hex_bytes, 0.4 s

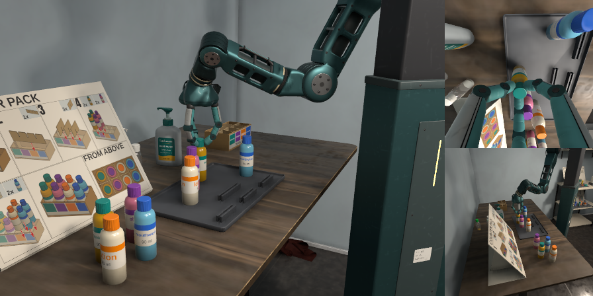R -57 280 1062, 0 100 0, 53 0 -85, 19, tips 0 -16 152, 16 9 152, -17 10 152. Base. Camera 398, 0 27 96, 100 -1 0

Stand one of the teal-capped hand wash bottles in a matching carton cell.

A1153E6677F881B81BF858008087FD7FC7F17ED8117F17ED800800800
